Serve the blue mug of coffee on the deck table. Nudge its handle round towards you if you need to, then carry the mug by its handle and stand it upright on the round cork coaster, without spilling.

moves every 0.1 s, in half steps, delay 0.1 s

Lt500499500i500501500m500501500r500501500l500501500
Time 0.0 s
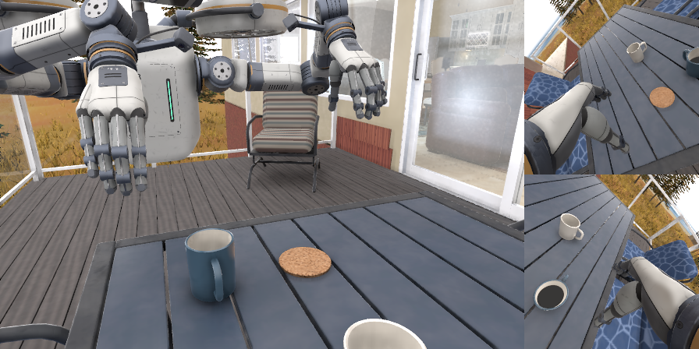C518 R458531358500600499530499405096t515488623i521606624m504606625r487607622l472604602e383498391 L541522421499600500470500595096t515512623i521394624m504394625r487393622l472396602e536508502

L500508500500500503500t500489501i500512501m500512500r500512500l500509505
L500520500499502508500t500488501i500514501r500512500l500508504
L498540494498506517500t500486501i500513500m500512500r500512500
L496564485497508525500t500487500i500512500m500512500r500512500l501511503
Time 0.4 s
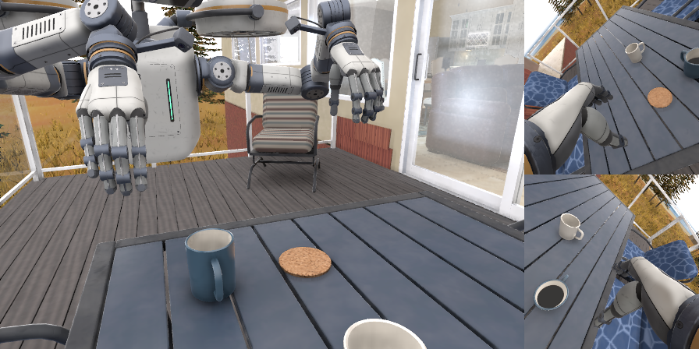C518 R457531358500600499530499405096t515488623i521606624m504606625r487607622l472604602e383498391 L541526421493600499472499596077t515499624i521409625m504406625r488406622l472406607e536515500

L490574475496510531500t500488500i500512500m500512500r500512500l500513502
L483574465495510535500t500488500i500512500m500512500r500512500l500512501
L474564451495510535500t500489500i500512500m500512500r500512500l500507499
L466560440495510535500t500490500i500512500m500512500r500512500l500508499
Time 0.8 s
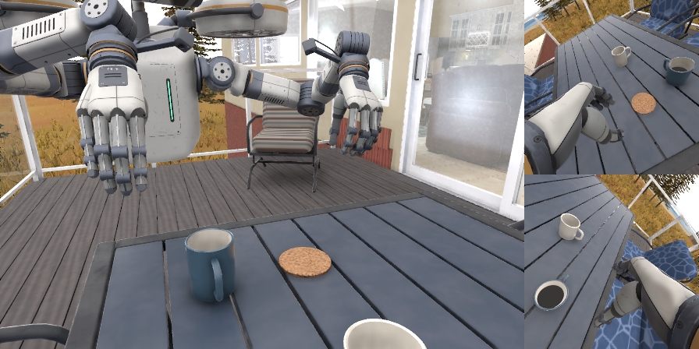C518 R457531358500600499530499405096t515488623i521606624m504606625r487607622l472604602e383498391 L536542413467594498480495598046t515484625i521424625m504422625r488422622l473421610e534525496

L461550431495510532500t500491500i500505500m500512500r500512500l500510500
L455544424495510532500t500492500i500505500m500505500r500505500l500504500
L452534420494508531500t500497500m500504500r500504500l500504500
L448530419495508529500t500501500i500501500m500501500
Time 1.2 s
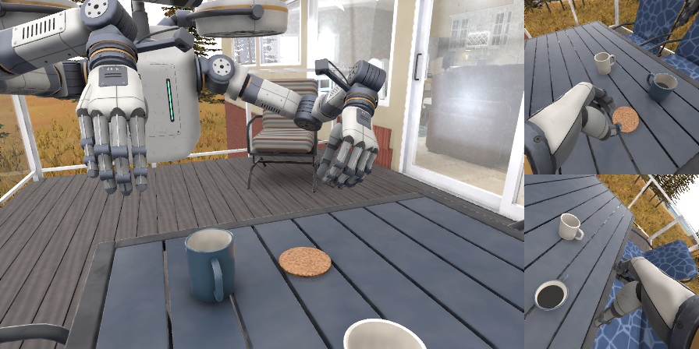C518 R458531358500600499530499405096t515488623i521606624m504606625r487607622l472604602e383498391 L525551397445583498488495599027t515475625i521433625m504432625r488432622l473429609e531534482

L448526419495508527500t500494498i500504499m500504499
L447522417495508527500t500498500i500501500m500501500
L445518418494506525500t500493498i500504499m500502499
L445516418496506524500t501489497i500506498m500503499
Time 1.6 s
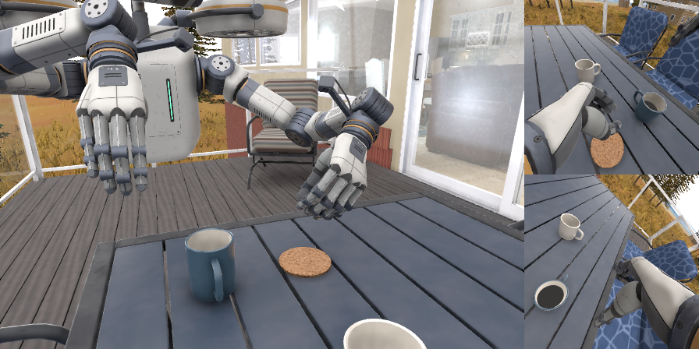C518 R458531358500600499530499405096t515488623i521606624m504606625r487607622l472604602e383498391 L513555379429570500496496600021t515471624i521435625m504435625r488433622l473431609e524539463

L443516418496506524500t500501500i500499500m500499500
L443518418496506524500t500505502
L449522429497506522500
L457524442496504518500
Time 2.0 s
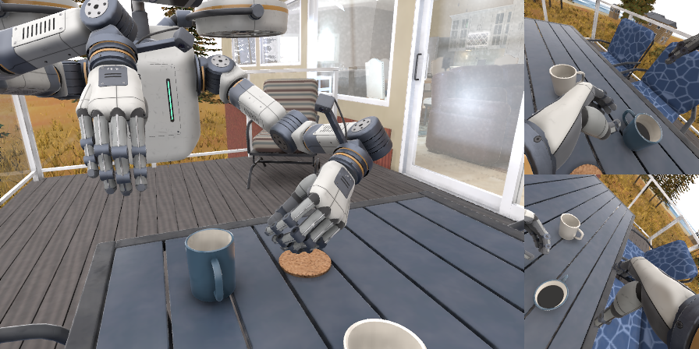C518 R458531358500600499530499405096t515488623i521606624m504606625r487607622l472604602e383498391 L500558362417556503502499600022t515472624i521434625m504434625r488433622l473431609e513535445

L466522460498502514500t500501500
L479516481499502508500
L491512492
hold
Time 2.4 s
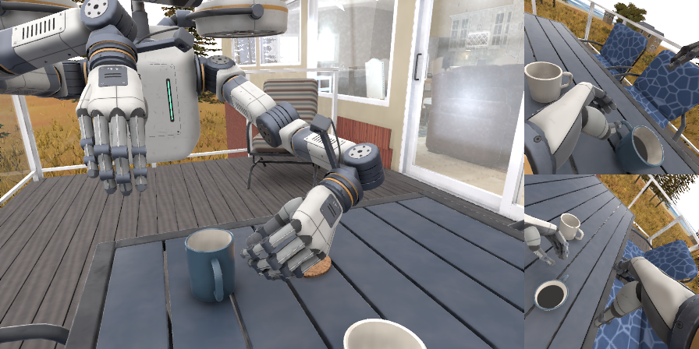C518 R457531358500600499530499405096t515488623i521606624m504606625r487607622l472604602e383498391 L494562356414550504504500600024t515473624i521434625m504434625r488433622l473431609e508530437

L500504500
hold
hold
hold
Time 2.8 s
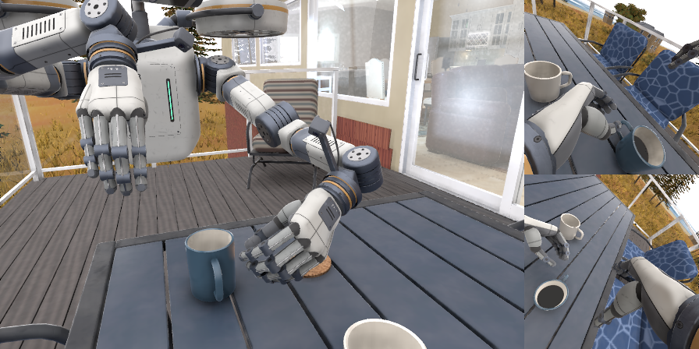C518 R458531358500600499530499405096t515488623i521606624m504606625r487607622l472604602e383498391 L494562356414550503504500600024t515473624i521434625m504434625r488433622l473431609e508531437

L498510501
L496522501
L490532503501498502500
L485536504
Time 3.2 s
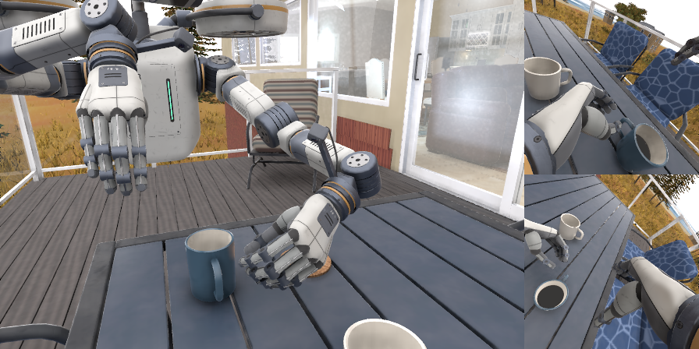C518 R457531358500600499530499405096t515488623i521606624m504606625r487607622l472604602e383498391 L493566357413550503503500600024t515473624i521434625m504434625r488433622l473431609e507532437

L478538505498498501500
L472534500498496501500
L466528499
L462520497
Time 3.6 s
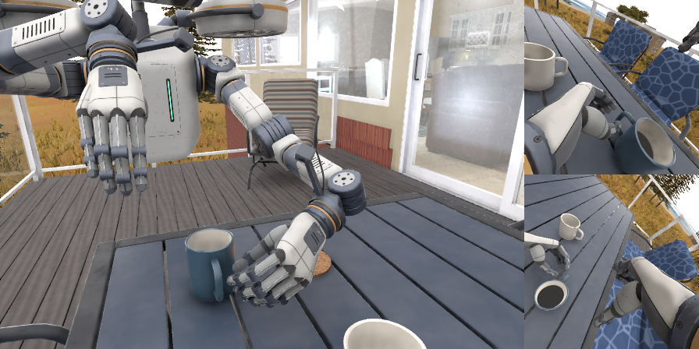C518 R458531358500600499530499405096t515488623i521606624m504606625r487607622l472604602e383498391 L487574357413549501501500600024t515473624i521434625m504434625r488433622l473431609e505540440

L463512496
L471504495t500495500i500504500m500504500r500505500l500505500
L482502496
L492500499i500504500m500504500r500505500l500505500
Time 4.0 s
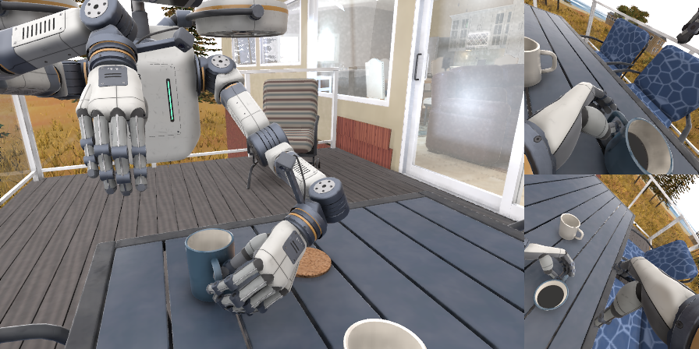C518 R457531358500600499530499405096t515488623i521606624m504606625r487607622l472604602e383498391 L481575356413549501501500600017t515469624i521437625m504437625r488437622l473435609e502543442

Lt500496500i500504500m500504500r500505500l500505500
Lt500496500i500504500m500504500r500505500l500505500
Lt500496500i500504500m500505500r500506500l500505500
L500500500t500496500i500504500m500505500r500506500l500506500
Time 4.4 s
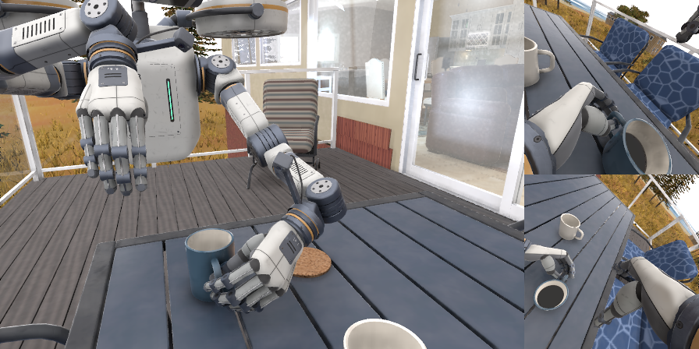C518 R457531358500600499530499405096t515488623i521606624m504606625r487607622l472604602e383498391 L481575356413549501501500600008t515465624i521442625m504442625r487443622l472441609e502544442

Lt500496500i500504500m500505500r500506500l500506500
Lt500501500i500504500m500505500l500505500
Li500505500m500499500
Lt500497499i500502500m500501499r500503499l500503500
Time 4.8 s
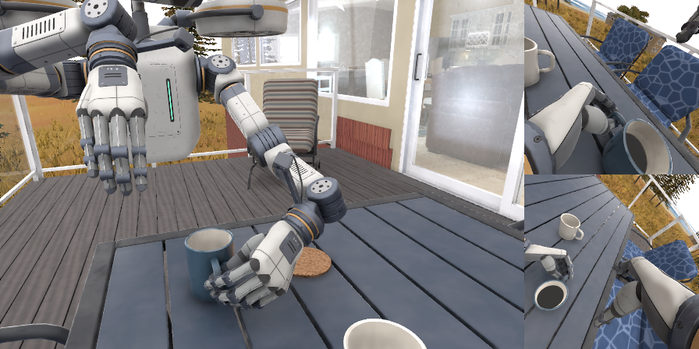C518 R457531358500600499530499405096t515488623i521606624m504606625r487607622l472604602e383498391 L481575356413549501501500600005t516466625i521447625m504445626r487449622l472447609e502544442

Lt500487496i500503498m500503498
Lt501480493i499506496m500506497
Lt502476491i499508496m500507497r501504498
L500498500m501508497r501505498
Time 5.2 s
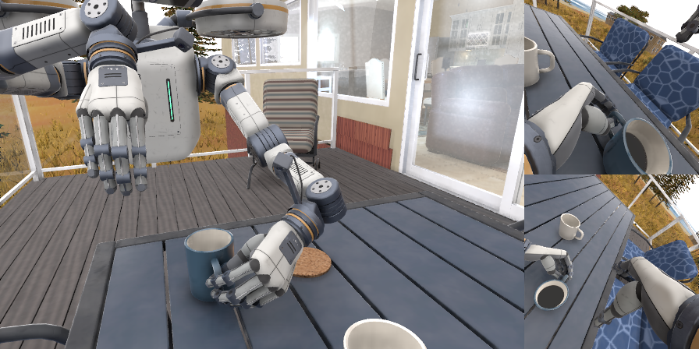C518 R458531358500600499530499405096t515488623i521606624m504606625r487607622l472604602e383498391 L481575356413549501501500600000t516462624i520450623m503445625r487449622l472449610e502544442

L500492500
L500482500m501508496
L500474500
L500468500i500506498r502507497
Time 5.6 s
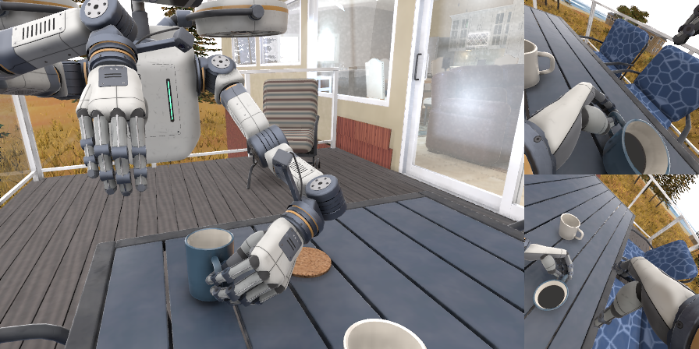C518 R458531358500600499530499405096t515488623i521606624m504606625r487607622l472604602e383498391 L480573356413550501501501600000t514462624i520450623m504445626r487448623l472449609e503544443

L500468500
L500476500503500500500
L500486500
hold
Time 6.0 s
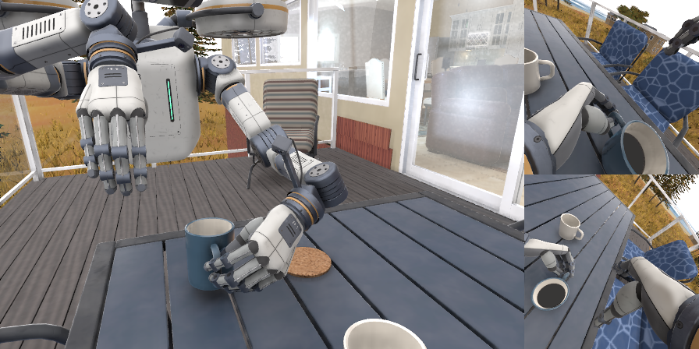C518 R458531358500600499530499405096t515488623i521606624m504606625r487607622l472604602e383498391 L480568356413550501501500600000t515462624i521450624m504444626r487447623l472449609e504544443

hold
hold
L503496500
L507496502
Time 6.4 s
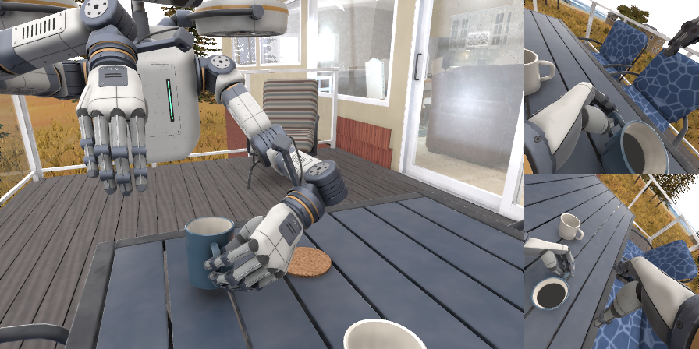C518 R458531358500600499530499405096t515488623i521606624m504606625r487607622l472604602e383498391 L481568356413550501501500600000t514462624i521450624m504444626r487447623l472449609e504544443

L516498508503496500500
L527498512503492500500t504478492i499504498m500509496r501508496
L541498519503490500500
L554500526503488500500
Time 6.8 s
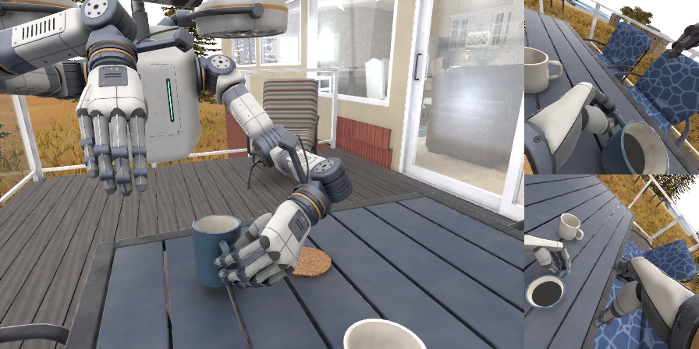C518 R458531358500600499530499405096t515488623i521606624m504606625r487607622l472604602e383498391 L486568359413550497496500600000t515462624i520450624m503445626r487448622l472449609e507546447

L568500531503484500500
L580498536503480500500
L585496540503478500500
L588498543503478500500e533502555
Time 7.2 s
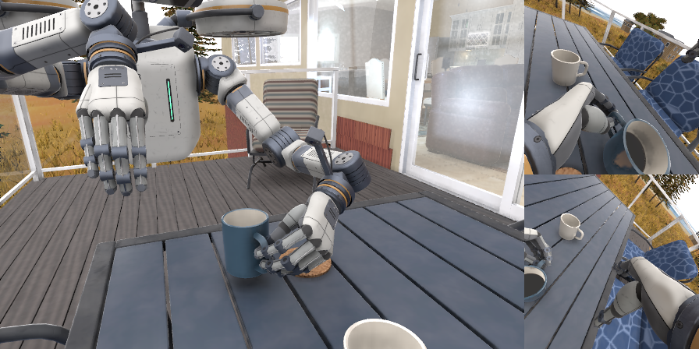C518 R458531358500600499530499405096t515488623i521606624m504606625r487607622l472604602e383498391 L503568366415550485482499598000t515462624i520450624m503445626r487448622l472449609e513548458

L584498541501480502500e531498549
L579500539501480502500e524498543
L571500535503482500500e517496535
L559504530503486500500e512494528
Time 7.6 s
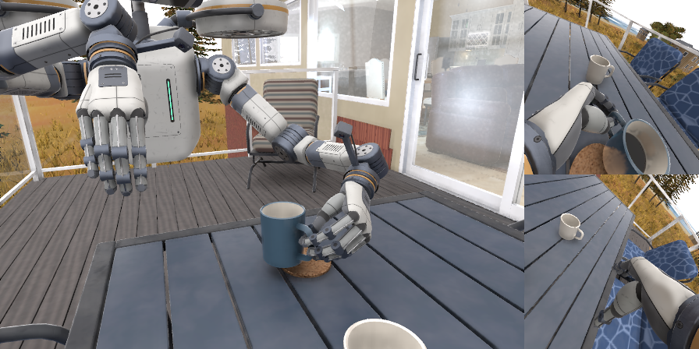C518 R458531358500600499530499405096t515488623i521606624m504606625r487607622l472604602e383498391 L521568374418551472467498594000t515462625i520450624m503445626r487448622l472449609e518548467

L544508524503490500500
L531512516503492500500
L517514509
L508516504501498502500
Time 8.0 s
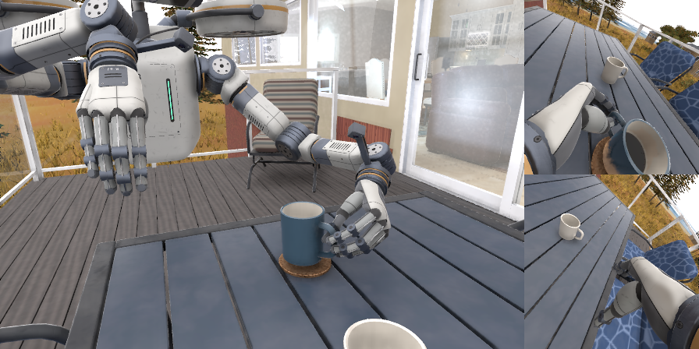C518 R458531358500600499530499405096t515488623i521606624m504606625r487607622l472604602e383498391 L528571377420551468461498592000t515462624i520450624m503445626r487448622l472449609e519548470

L503514500
L500510500
L500504500
hold
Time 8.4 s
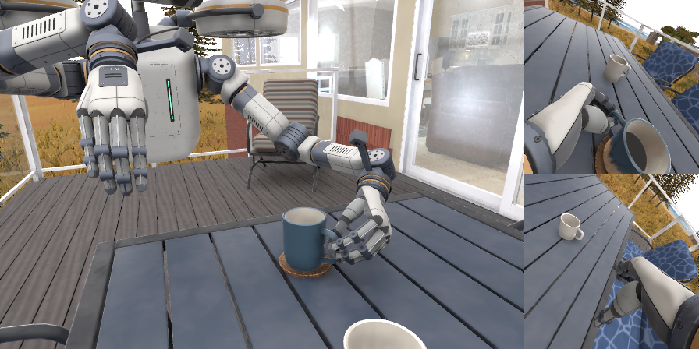C518 R458531358500600499530499405096t515488623i521606624m504606625r487607622l472604602e383498391 L528574377420551467461498592000t515462624i520449624m503445626r487448622l472449609e519548469

L500500500
hold
hold
L500500500500500500500t502484494i500504499m501507497r501506497
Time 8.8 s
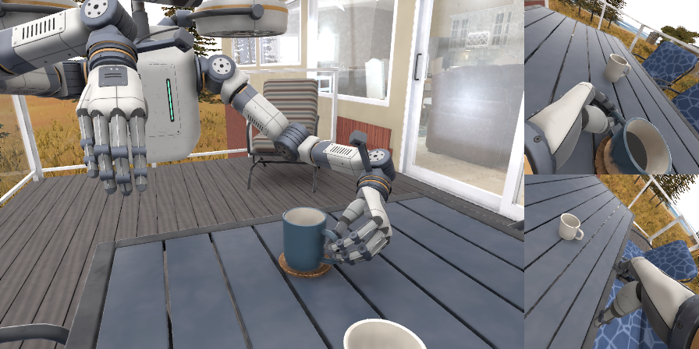C518 R458531358500600499530499405096t515488623i521606624m504606625r487607622l472604602e383498391 L528574377420551467461498592000t515461624i520449624m503445626r487448622l472449609e519548469

L502500499t501495498i500501499m500503499r500502499
Lt500501500i500499500m500499500r500499500l500499500
Lt500503500i500497500m500497500r500496500l500496500
Lt500504500i500495500m500495500r500495500l499495500
